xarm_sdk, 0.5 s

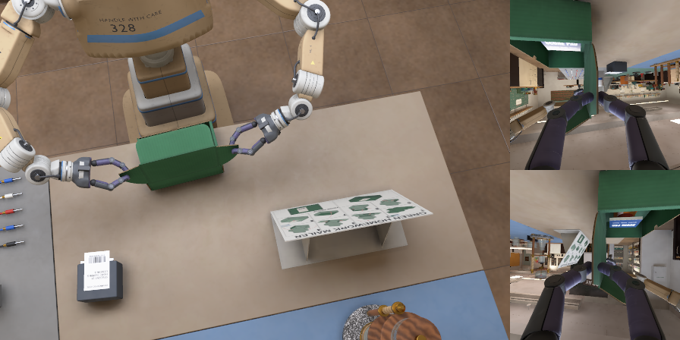R 497 -169 191, 18 91 -37, -98 20 0, 4, tips 0 -9 146, 0 12 146. L 498 170 190, 17 -91 -37, 98 19 0, 2, tips 0 10 146, 0 -9 147. Base. Camera 1034 74 1545, -31 10 -94, 26 96 1
right.set_servo_cartesian([496.8, -169.1, 190.7, 179.7, 68.2, -101.6])
right.set_gripper_position(29)
right.move_thumb(0.0, -9.3, 146.1)
right.move_index(0.0, 11.6, 146.4)
left.set_servo_cartesian([497.6, 170.5, 189.9, -179.3, 68.2, 101.6])
left.set_gripper_position(16)
left.move_thumb(0.0, 9.6, 146.2)
left.move_index(0.0, -9.3, 146.8)
base.move(0.0, 0.0, 0.0)

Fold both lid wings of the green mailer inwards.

right.set_servo_cartesian([490.3, -168.1, 189.9, 180.6, 68.0, -104.0])
right.set_gripper_position(0)
right.move_thumb(0.0, 11.7, 135.9)
right.move_index(0.0, -15.1, 132.4)
left.set_servo_cartesian([490.6, 170.0, 189.2, -179.0, 68.2, 105.2])
left.set_gripper_position(0)
left.move_thumb(0.0, -12.6, 133.7)
left.move_index(0.0, 21.7, 127.9)
base.move(0.0, 0.1, 0.0)
